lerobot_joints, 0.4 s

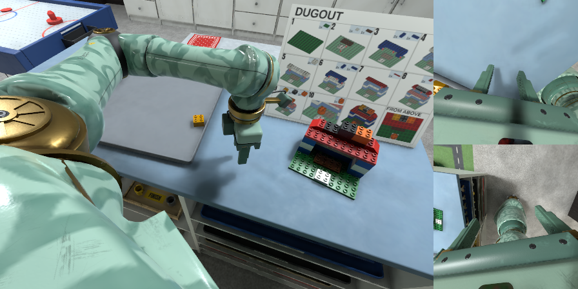R joints 156 75 -97 129 -113 149 -141, 339 -323 296, 0 0 -100, -63 -78 0, 110. L joints 85 61 -73 130 119 -116 71, 428 248 50, 1 0 -100, -56 -83 0, 46. Torso joints 178. Base. Head 50 51. Camera 191 58 444, 41 48 -78, 76 -65 0
{"right_j1.pos": 156.2, "right_j2.pos": 75.4, "right_j3.pos": -96.5, "right_j4.pos": 128.8, "right_j5.pos": -113.2, "right_j6.pos": 149.1, "right_j7.pos": -141.3, "right_grip.pos": 100, "left_j1.pos": 85.3, "left_j2.pos": 61.2, "left_j3.pos": -73.5, "left_j4.pos": 130.0, "left_j5.pos": 119.2, "left_j6.pos": -115.8, "left_j7.pos": 71.2, "left_grip.pos": 42, "t1.pos": 178.5, "forward.pos": 0.0, "left.pos": 0.0, "turn_left.pos": 0.0, "pan.pos": 49.6, "tilt.pos": 51.1}

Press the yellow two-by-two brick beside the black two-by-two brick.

{"right_j1.pos": 156.0, "right_j2.pos": 74.7, "right_j3.pos": -96.1, "right_j4.pos": 128.8, "right_j5.pos": -112.6, "right_j6.pos": 148.8, "right_j7.pos": -140.4, "right_grip.pos": 100, "left_j1.pos": 85.0, "left_j2.pos": 61.6, "left_j3.pos": -73.3, "left_j4.pos": 129.8, "left_j5.pos": 119.0, "left_j6.pos": -115.5, "left_j7.pos": 70.4, "left_grip.pos": 42, "t1.pos": 178.5, "forward.pos": 0.2, "left.pos": 16.2, "turn_left.pos": 0.0, "pan.pos": 49.6, "tilt.pos": 51.1}
